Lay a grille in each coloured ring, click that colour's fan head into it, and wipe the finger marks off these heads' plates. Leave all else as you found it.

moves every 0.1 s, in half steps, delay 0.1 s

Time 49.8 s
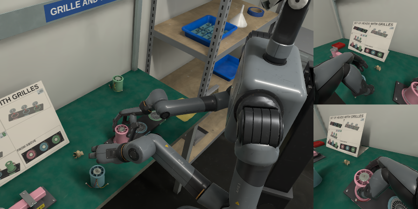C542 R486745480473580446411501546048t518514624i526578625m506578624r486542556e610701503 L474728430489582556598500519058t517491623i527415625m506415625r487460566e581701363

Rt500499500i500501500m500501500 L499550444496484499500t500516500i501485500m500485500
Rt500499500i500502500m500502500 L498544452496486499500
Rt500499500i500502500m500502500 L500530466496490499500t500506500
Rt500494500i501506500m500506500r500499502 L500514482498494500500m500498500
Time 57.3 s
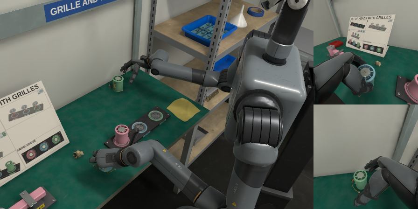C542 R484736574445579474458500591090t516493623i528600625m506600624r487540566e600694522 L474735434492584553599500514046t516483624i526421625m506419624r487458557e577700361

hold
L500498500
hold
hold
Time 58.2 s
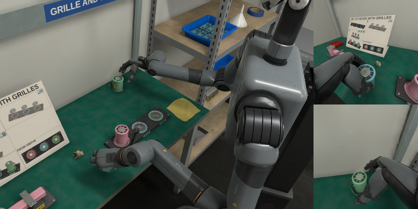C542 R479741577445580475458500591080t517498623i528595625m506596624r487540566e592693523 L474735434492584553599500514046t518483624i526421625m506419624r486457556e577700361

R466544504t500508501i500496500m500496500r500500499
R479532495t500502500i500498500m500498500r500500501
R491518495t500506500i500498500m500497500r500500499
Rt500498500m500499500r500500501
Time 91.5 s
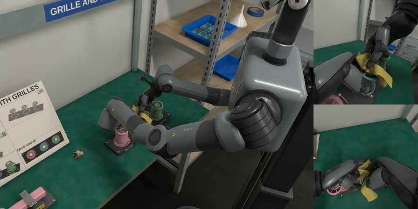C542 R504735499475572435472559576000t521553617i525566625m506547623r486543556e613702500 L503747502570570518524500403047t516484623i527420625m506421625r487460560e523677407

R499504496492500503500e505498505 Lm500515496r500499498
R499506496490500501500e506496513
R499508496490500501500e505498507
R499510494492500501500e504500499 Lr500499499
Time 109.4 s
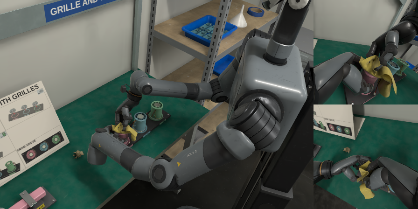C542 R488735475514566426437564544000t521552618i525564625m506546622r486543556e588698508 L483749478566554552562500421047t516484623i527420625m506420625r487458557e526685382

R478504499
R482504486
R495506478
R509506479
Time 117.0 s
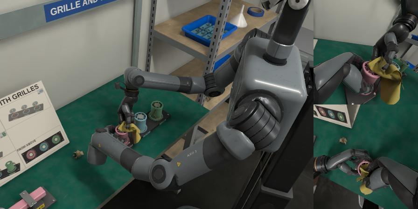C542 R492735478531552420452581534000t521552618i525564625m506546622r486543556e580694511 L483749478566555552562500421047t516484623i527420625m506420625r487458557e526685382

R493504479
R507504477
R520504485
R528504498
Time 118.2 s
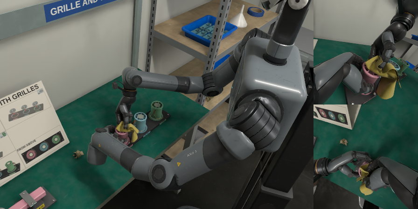C542 R490735476531552420452581534000t521552618i525564625m506546622r486543556e579694510 L483749478566555552562500421047t516484623i527420625m506420625r487458557e526685382

R521504487
R526506501
R522504513
R511504523
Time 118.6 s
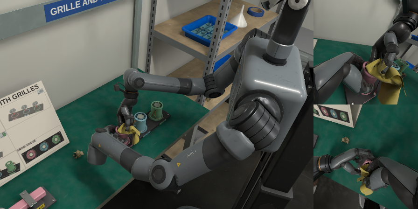C542 R494735474531552420452581534000t521552618i525564625m506546622r486543556e583696511 L484749478566554552561501421047t516484623i527420625m506420625r487458557e527685382

R493504521
R479504513
R476504499
R480504484
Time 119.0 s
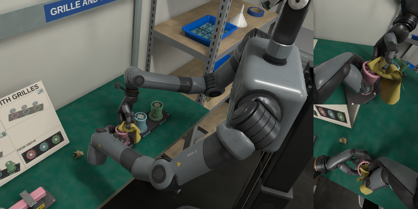C542 R492735478531552420452581534000t521552618i525564625m506546622r486543556e580694511 L483749478566555552562500421047t516484623i527420625m506420625r487458557e526685382

R495504476
R509504477
R521504487
R526506501
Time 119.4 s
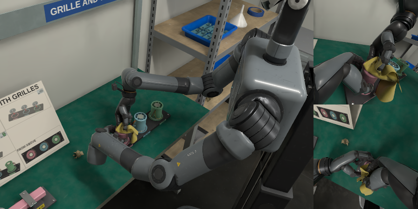C542 R491735474531552420452581534000t521552618i525564625m506546622r486543556e581695510 L483749478566554552561500421047t516484623i527420625m506420625r487458557e526685382

R520504514
R509504523
R493504521
R482500514
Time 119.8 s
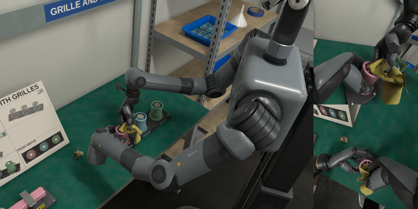C542 R494735477531552420452581534000t521552618i525564625m506546622r486543556e582695511 L483749478566555552562500421047t516484623i527420625m506420625r487458557e526685382

R484478514
R490452517504500501500
R488430534513500504500
R485420554521500505500
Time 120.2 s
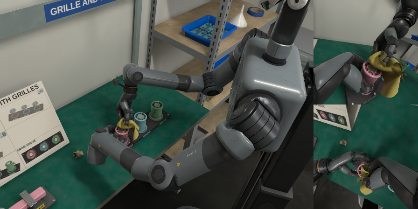C542 R491728481531554422451580536000t521552618i525565625m506546622r486543556e579693514 L483749478566554552561500421047t516484623i527420625m506420625r487458557e526685382

R482430567527500507500
R481446569531500508500
R485462556527500507500
R489476540521500505500
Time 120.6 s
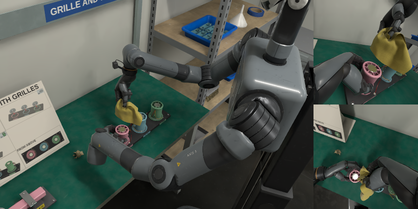C542 R487715496527571435448568552000t521552618i525565625m506546622r486543556e575688521 L483749478566554552561500421047t516484623i527420625m506420625r487458557e527685382

R495488521
hold
hold
hold
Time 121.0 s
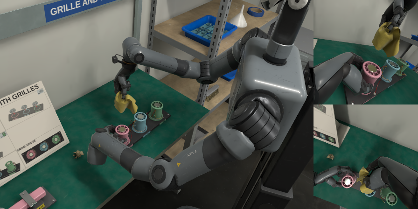C542 R486713500525575439446563556000t521552618i525565625m506546622r486543556e575687522 L483749478566554552561500421047t516484623i527420625m506420625r487458557e526685382

hold
hold
hold
hold
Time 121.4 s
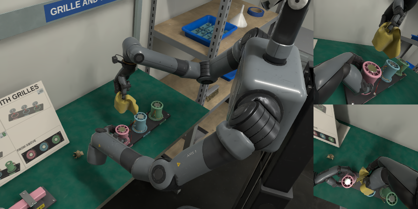C542 R486713500525575439446563556000t521552618i525565625m506546622r486543556e575687522 L483749478566554552561500421047t516484623i527420625m506420625r487458557e526685382

hold
hold
hold
hold
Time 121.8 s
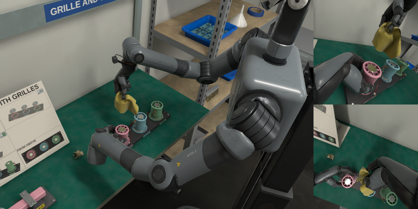C542 R486713500525575439446563556000t521552618i525565625m506546622r486543556e575687522 L483749478566554552561500421047t516484623i527420625m506420625r487458557e526685382

hold
hold
hold
hold
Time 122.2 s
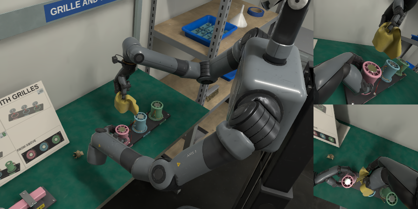C542 R486713500525575439446563556000t521552618i525565625m506546622r486543556e575687522 L483749478566554552561500421047t516484623i527420625m506420625r487458557e526685382

hold
hold
hold
R514496518508500503500 Lt502479496i499512498m500512497r500499500
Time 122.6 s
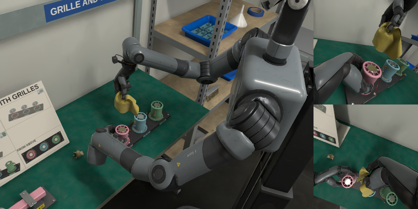C542 R486713500525575439446563556000t521552618i525565625m506546622r486543556e575687522 L483749478566554552561500421047t516484623i527420625m506420625r487458557e526685382

R531494540517500508500 Lt501493500i500504500m500504500r500499500
R546492559524500513500e561500538 Lt500501500i500499500m500499500r500501500
R556488571530502516500 Lt500501500i500499500m500499500r500501500
R560488575532502516500 Lt499502500i500499500m500499500
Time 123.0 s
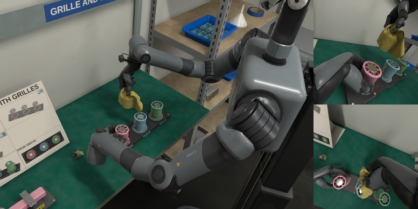C542 R493712510519585451442550565000t521552618i525565625m506546622r486543556e587687530 L483749478566554552561500421050t517485624i527418625m506419625r487458557e527685382

R560490575532502516500 Lt500502500i500499500m500498500
R558490575532500516500 Lt500507500i500495500m500495500r500500502
R560490575532500516500 Lt500511500i501489500m500489500r500501505
R562494575533502518500 Lt500515500i501485500m500486500r500501505
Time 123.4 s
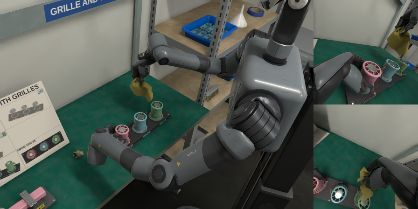C542 R505710528507596473438525575000t521552618i525565625m506546622r486543556e607685536 L483749478566554552561500421059t516490624i527414625m506415625r487458558e527685382

R564498574533502518500 Li501491500m500491500r500501506
R571510567532502516500 Li500498500r500501505
R576522559532502516500e616466489
R583536546530502514500e618466475 Lr500500502
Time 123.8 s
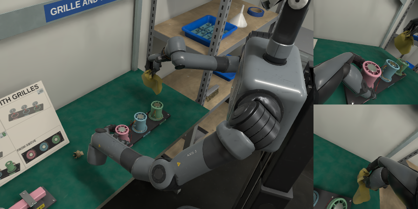C542 R520711544493600498438498578000t521552618i525565625m506546622r486543556e631679536 L484749478566554552561500421083t516503624i528403625m506404625r487460565e527685382

R587550533528502515500e613470457 Lr500500501
R587564521524502513500
R584572509519502510500 L498498498r500500501
R583574501517500508500 L489486491e490490487
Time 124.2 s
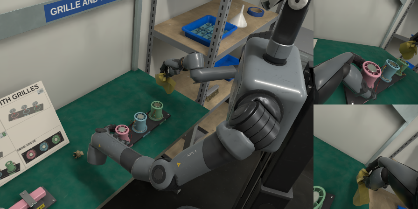C542 R538722552483597517440476577000t521552618i525565625m506546622r486543556e653673525 L484749478566554552561500421083t516503624i528404625m506404625r487460566e526685382

R580574496515500508500 L478470483
R571572489e543490440 L473450479
R560568480500502498500 L473434479
R547560474491500491500 L480420484
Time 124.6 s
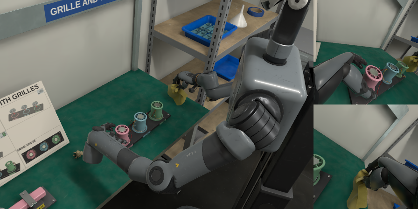C542 R554737550479594525442467574000t521552618i525565625m506546622r486543556e664671512 L479741474566555552562500421083t516503624i528404625m506404625r487460567e523682375

R536552469486500488500 L487412490
R528546468484500488500 L493408495
R525542473482500488500 L498408498e483470462
R516534482484500488500 L500408500
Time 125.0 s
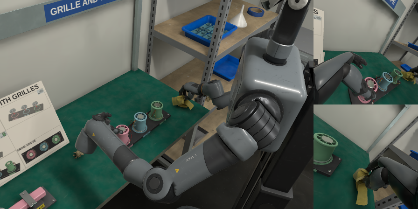C542 R562748543487598516439480577000t521552618i525565625m506546622r486543556e665670511 L476721472566555552562500421083t516503624i528404625m506404625r487460567e520677365

R507524491486500488500 L498412502
R501520496489500489500 L498432502
R500518498489502491500e487500528 L500454502
R502518500489502491500e487498528 L500478500
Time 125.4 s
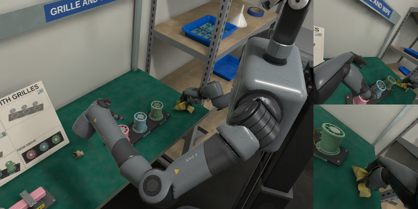C542 R564754541495600506438493578000t521552618i525565625m506546622r486543556e663670516 L476704473566555552561500421083t516503624i528404625m506404625r487460567e518672361

R502514498489500491500 L500494500
R502508500 L500500500500500500500
R500502500
hold
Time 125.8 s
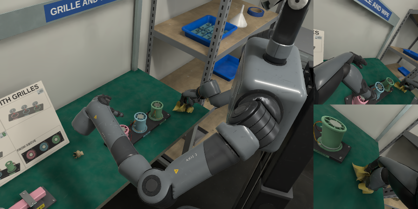C542 R565757541500600500438500579000t521552618i525565625m506546622r486543556e661670518 L476703473566555552561500421083t516503624i528404625m506404625r487460567e518671361

hold
Rt499509496
Rt498498501i500493498m500503500r500499502
Rt496477506i501506500m500521503r500498506
Rt496463506i501514500m500532503r500499507
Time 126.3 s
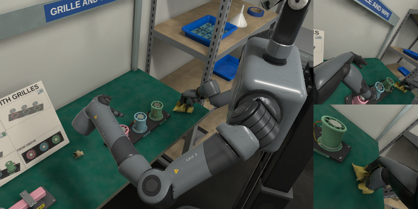C542 R564757541500600500438500579000t521550618i525565625m506550622r487542558e661670518 L476703473566555552561500421083t516503624i528404625m506404625r487460567e518671361

Rt495460505i502516500m500531502r500500507
Rt498476501i501511500m500518500r500499505
Rt500491500i500504500
Rt500499500m500501500r500499502
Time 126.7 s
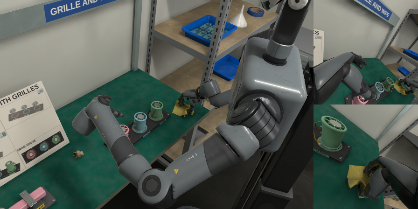C542 R564757541500600500438500579051t517513624i527580625m506580624r487540566e661670518 L476703473566555552561500421083t516503624i528404625m506404625r487460567e518672361

hold
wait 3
R500474500t500495500i500505500m500506500
R502444498t500489500i501511500m500511500
R507420491t500485500i501515500m500515500
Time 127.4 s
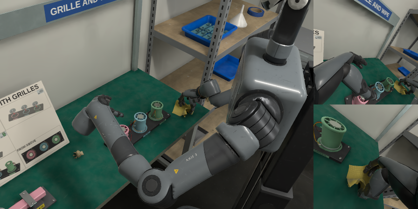C542 R564753541500600500438500579055t517511624i527583625m506583625r487540567e663667519 L476703473566555552561500421083t516503624i528404625m506404625r487460567e518671361

R512408484e528444511
R514420480e523450507
R510444483e520464501
R505472491
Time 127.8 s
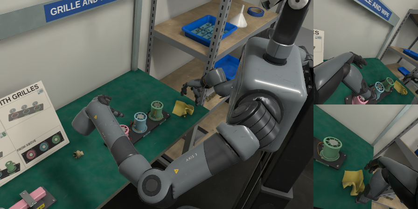C542 R567735537500600500439500579081t516498624i528596625m506595624r487540567e668656520 L476703473566555552561500421083t516503624i528404625m506404625r487460567e518672361

R502492498
L500500500
hold
hold
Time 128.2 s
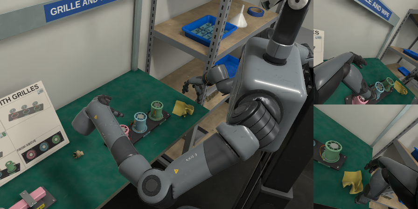C542 R567733537500600500438500579082t516498624i528596625m506596624r487540567e669656520 L476703473566555551561500421083t516503624i528404625m506404625r487460567e518671361

hold
hold
hold
hold
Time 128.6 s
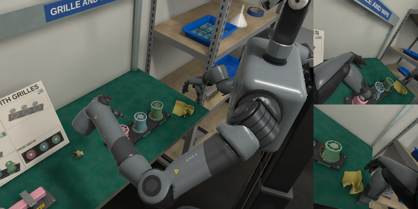C542 R568733537500600500439500579082t516498624i528596625m506596624r487540567e669656520 L476703473566555552561500421083t516503624i528404625m506404625r487460567e518671361

hold
hold
hold
hold
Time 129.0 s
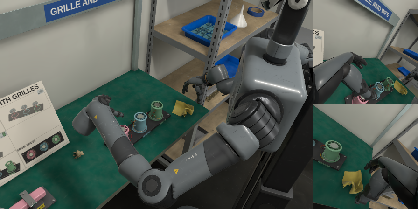C542 R568733537500600500439500579082t516498624i528596625m506596624r487540567e668656520 L476703473566555552561500421083t516503624i528404625m506404625r487460567e518671361

done
